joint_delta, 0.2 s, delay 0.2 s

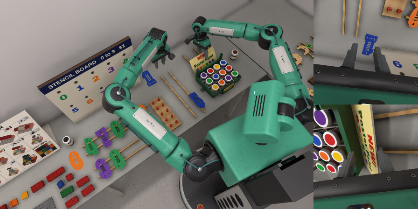R joints 95 22 -106 63 -69 97 120, 675 -174 95, -34 -6 -94, 93 16 -34, 46. L joints 115 28 -111 87 112 -83 -117, 643 135 236, 1 0 -100, -17 99 0, 34. Torso joints 569. Base. Camera -45 404 1221, 43 -14 -89, -42 -90 -7

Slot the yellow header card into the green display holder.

R502504500510501500505484 B500500500
